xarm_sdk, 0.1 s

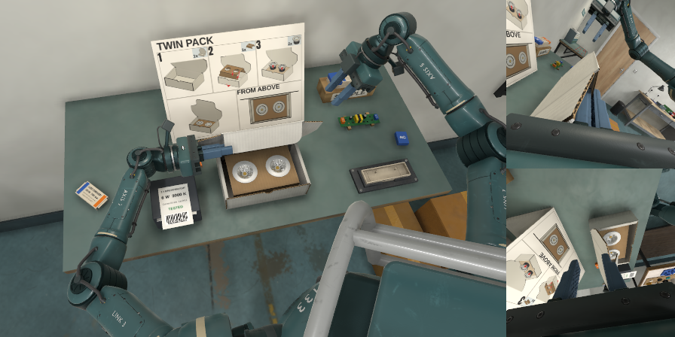R 589 -192 247, 1 44 -90, -100 0 -1, 36. L 535 93 169, -2 -100 0, -91 2 40, 2. Base. Camera 67 185 930, 46 -16 -87, -24 -97 5
right.set_servo_cartesian([589.4, -191.8, 247.2, -179.4, 26.4, -89.5])
right.set_gripper_position(275)
left.set_servo_cartesian([535.2, 93.1, 169.3, 90.3, -66.1, -1.3])
left.set_gripper_position(17)
base.move(0.0, 0.0, 0.0)

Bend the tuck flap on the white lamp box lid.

left.set_servo_cartesian([531.1, 93.3, 180.7, 89.6, -47.0, -0.7])
left.set_gripper_position(106)
base.move(0.1, 0.0, 0.0)
